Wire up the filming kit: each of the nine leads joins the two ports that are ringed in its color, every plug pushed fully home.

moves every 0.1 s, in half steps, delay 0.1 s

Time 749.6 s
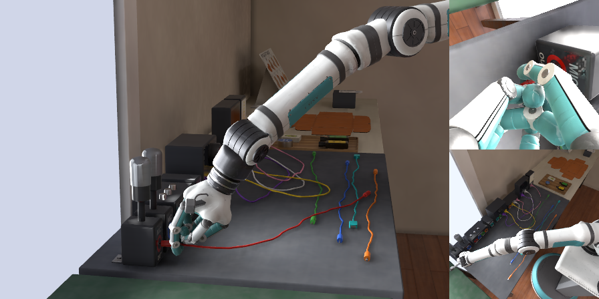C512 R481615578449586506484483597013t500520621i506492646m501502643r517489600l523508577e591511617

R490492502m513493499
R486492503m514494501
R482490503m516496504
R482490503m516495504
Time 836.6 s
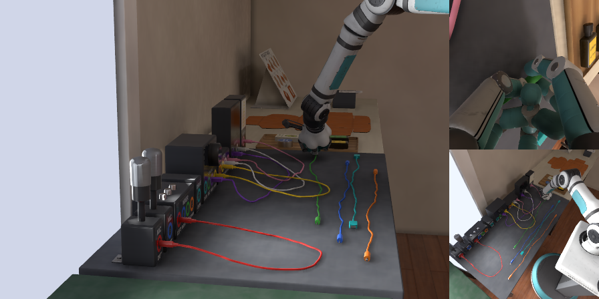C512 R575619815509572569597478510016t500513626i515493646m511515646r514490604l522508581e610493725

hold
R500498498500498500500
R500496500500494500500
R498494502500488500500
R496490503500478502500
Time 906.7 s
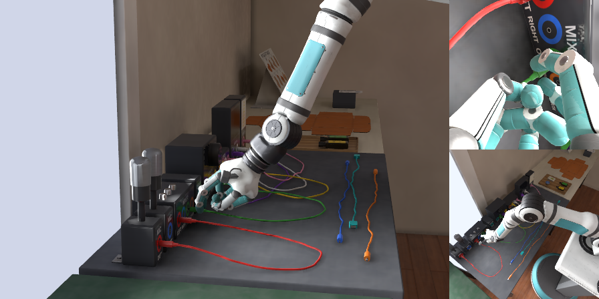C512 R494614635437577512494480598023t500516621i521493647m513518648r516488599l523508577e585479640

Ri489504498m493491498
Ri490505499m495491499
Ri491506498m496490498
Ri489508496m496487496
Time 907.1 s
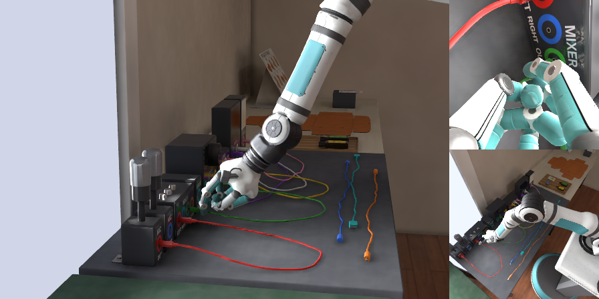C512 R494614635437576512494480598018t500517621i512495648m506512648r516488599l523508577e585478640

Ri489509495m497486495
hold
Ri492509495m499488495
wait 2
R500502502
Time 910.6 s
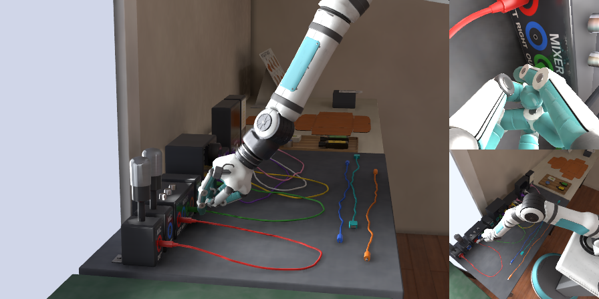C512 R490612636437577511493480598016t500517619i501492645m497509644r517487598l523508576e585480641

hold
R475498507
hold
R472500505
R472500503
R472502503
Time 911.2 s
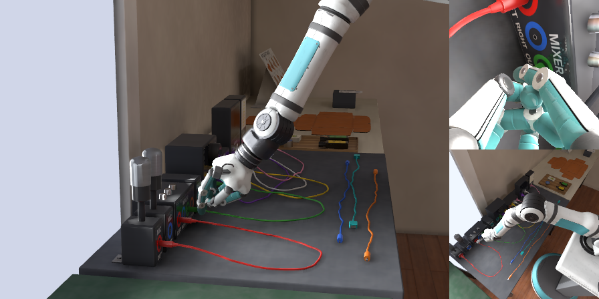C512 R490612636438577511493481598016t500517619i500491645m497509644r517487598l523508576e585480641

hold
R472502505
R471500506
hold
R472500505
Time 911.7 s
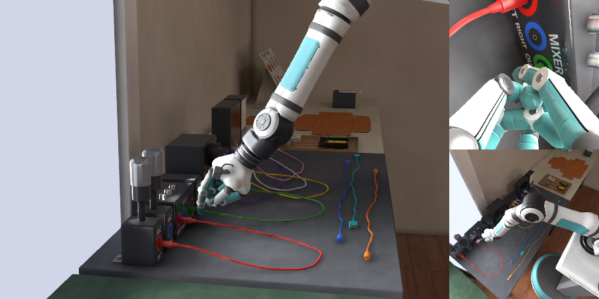C512 R490612636438577511493481598016t500517619i500491645m497509643r517487597l523508576e585480641

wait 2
R474502505
R475506507
R475508507
R477510506
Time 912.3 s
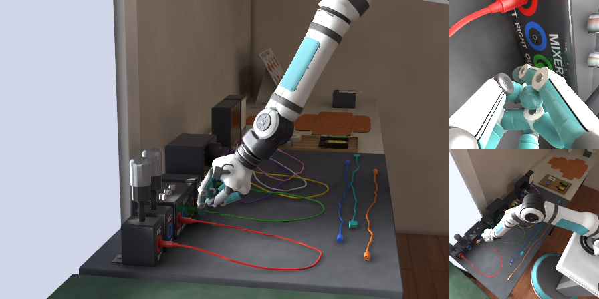C512 R490612636437577511493480598016t500517618i500491645m497508643r517487597l523508576e585480641

R479510508
R479512508
hold
hold
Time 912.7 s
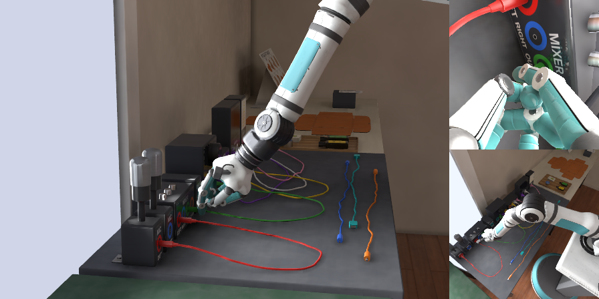C512 R490612636437577511493480598016t500518619i500491645m497508643r517487597l523508576e585480641

hold
R476510511
R474508511
R474506511
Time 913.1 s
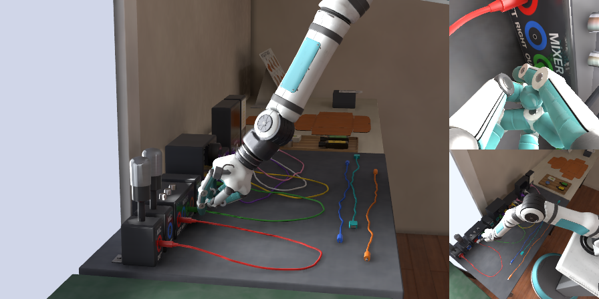C512 R490612636437577511493480598015t500517618i500490645m497508643r517487597l523508576e585480642

R473502509
R472502505
R470504502
R469506500
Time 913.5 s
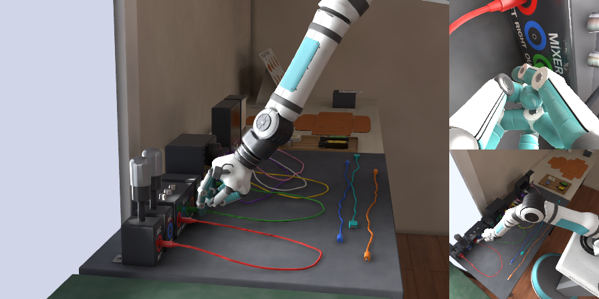C512 R490612636437577511493481598016t500518618i500490645m497508643r517487597l523508576e585480642

R470510502
R470512504
R471512508
hold
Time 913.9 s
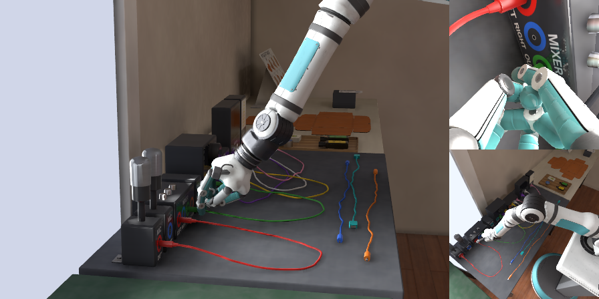C512 R489612636437577511493480598016t500518618i499490644m496508642r517487597l523508575e585481641

R473508507
hold
hold
hold
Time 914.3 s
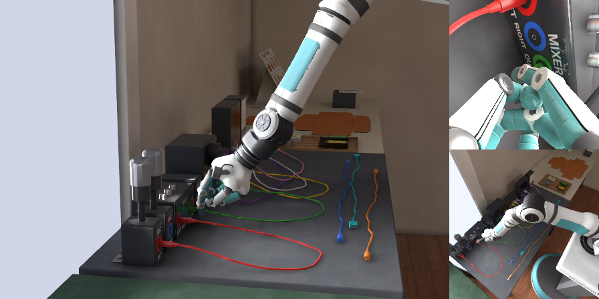C512 R489612636437577511493480598016t500518618i499490644m496508642r517487597l523508575e585481641

R479508506
R487508505
R494508503
R498506502
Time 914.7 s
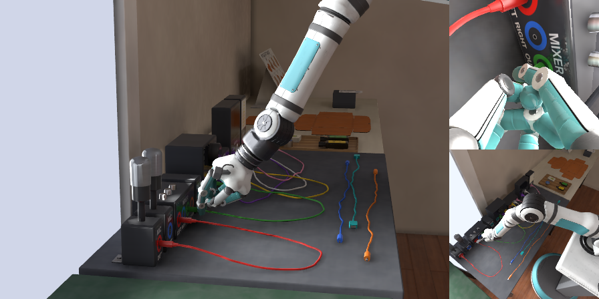C512 R490612636437577511493480598016t500518618i501491645m497509644r517487597l523508575e585480641

hold
R493504503
hold
hold
R500500502
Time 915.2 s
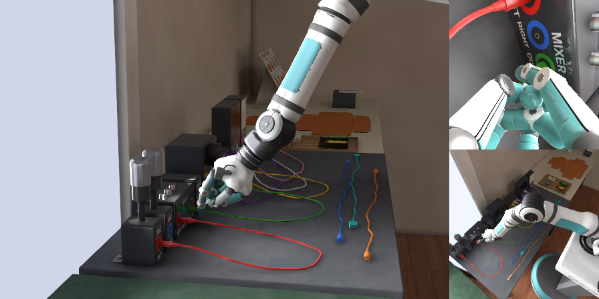C512 R490612636437577511493480598016t500518619i503492646m499509645r517487597l523508575e585479641

R508498500
R506498501
hold
hold
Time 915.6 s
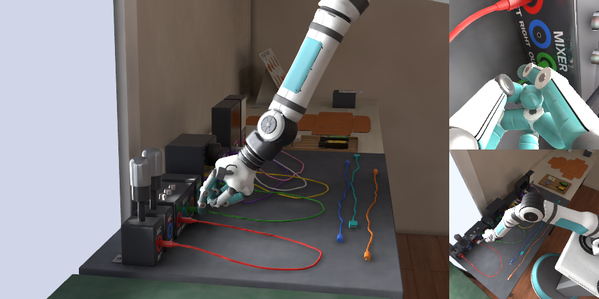C512 R491612635437577511493480598017t500518619i506493648m501510647r517487597l523508575e585478641

R506496501
R508494500
hold
R506496501
hold
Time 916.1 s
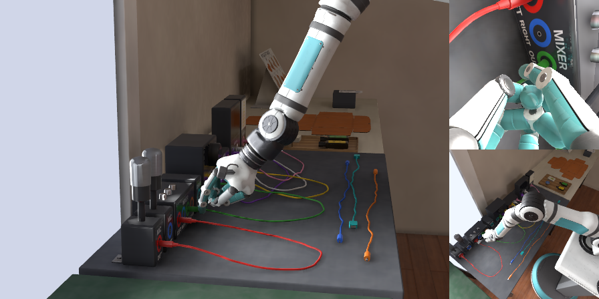C512 R492612635437577511493480598018t500518619i507494649m503511648r517487597l523508575e586478641

hold
Ri508498501m505506501
Ri510497501m506508501
Ri510497501m506509501
Ri510497501m506508500
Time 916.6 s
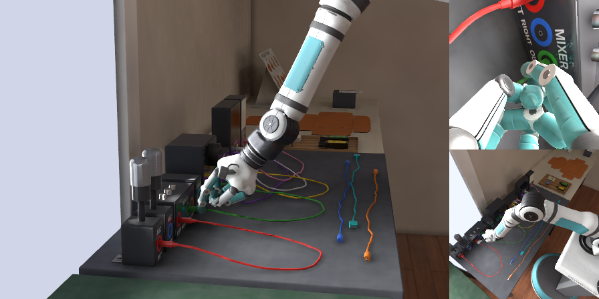C512 R492612635437577511493480598022t500518618i514492649m507516649r517487597l523508575e586477641

Ri510498500m507506500
Ri509499500m505503499
Ri505501498m504501498
Ri502501498
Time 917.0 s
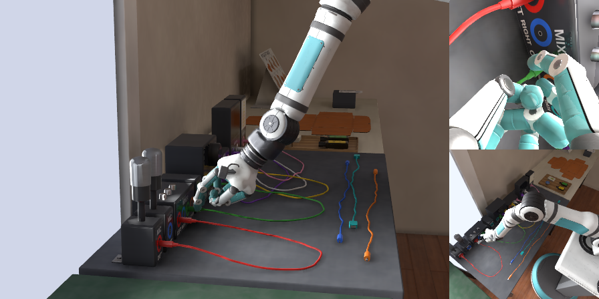C512 R492612635437577511493480598028t500518619i524490649m514522648r517487597l523508575e586477641

Ri500501498
Rm501500500
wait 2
R514484501
R525470503500500502500
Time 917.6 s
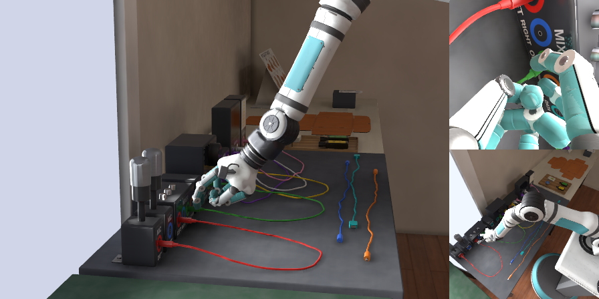C512 R493612635437577511493480598028t500519619i525492647m515522647r517487597l523508575e586476641

R531470514501502506500
R531482523502504510500
R520492519
hold
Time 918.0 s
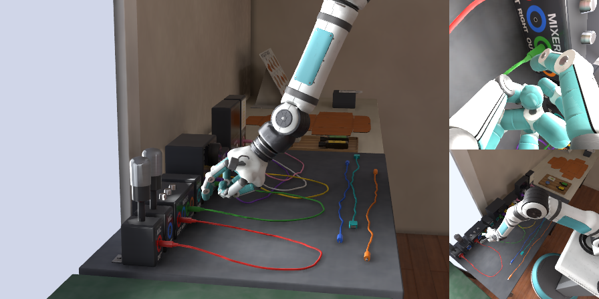C512 R498607638433573512495479598028t500518618i525492647m515522647r517487597l523508575e588471641

hold
hold
Rt500497506r494498511
Rt500479523r492501515
Rt500479515r491502515
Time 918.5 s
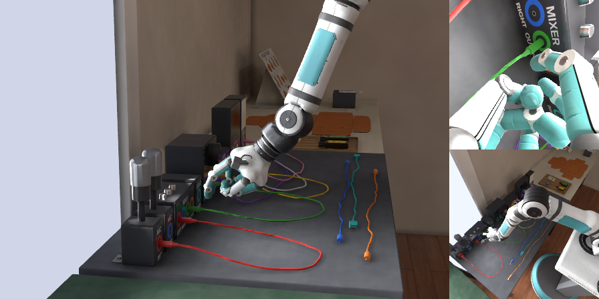C512 R498607638433573513496479598027t500515624i525492647m515522647r517486601l523507578e588471641

Rt500479511r493503514
Rt500481506r497502509
Rt500485504r499502508
Rt500491500r499502507
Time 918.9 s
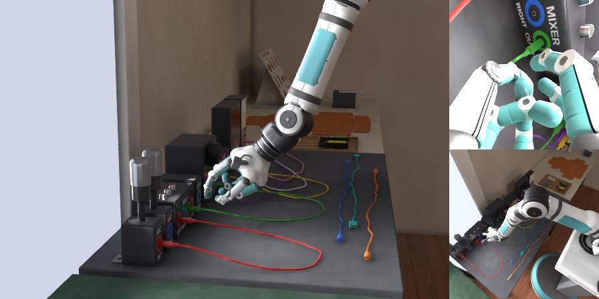C512 R498607638433573513496479598017t500491640i525492647m515522647r508489619l521507591e588471641

Rt500497498r499502507
Rt500498500r498503507
Rt500495505r498502506
Rt500493506
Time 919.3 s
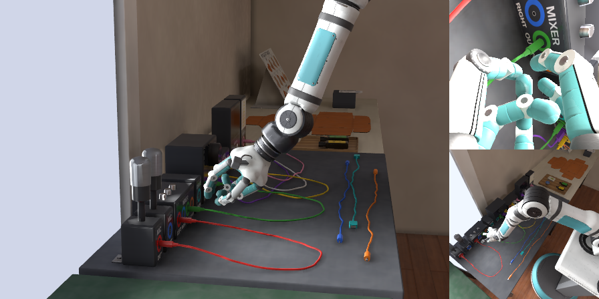C512 R498607638433573513496479598021t500481642i525492647m515522647r506492630l520507593e588471641

hold
R503496504
R511496514500504502500
R521496527500508502500
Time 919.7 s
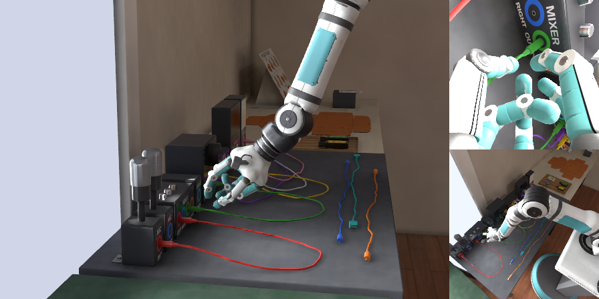C512 R499606640433573514497479598024t500476646i525492647m515522647r505493632l520507593e588470642

R537498546500514500500
R550496562500522500500
R559496576500526500500
R564496582500528500500
